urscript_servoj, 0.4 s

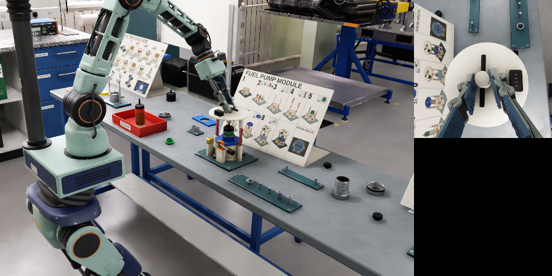R joints 7 20 13 104 -44 59 -76, 532 -116 205, 14 -52 -84, -97 -26 0, 25. Torso joints 348. Base. Camera -539 -1217 725, 61 69 -39, 76 -65 2
servoj([0.1272, 0.3416, 0.2322, 1.8099, -0.7626, 1.0332, -1.3293])
rq_move(209)
set_torso([0.348])
set_base([0.000, 0.000, 0.0000])

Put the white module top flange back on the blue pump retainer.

servoj([0.1268, 0.3439, 0.2315, 1.8104, -0.7638, 1.0311, -1.3274])
rq_move(163)
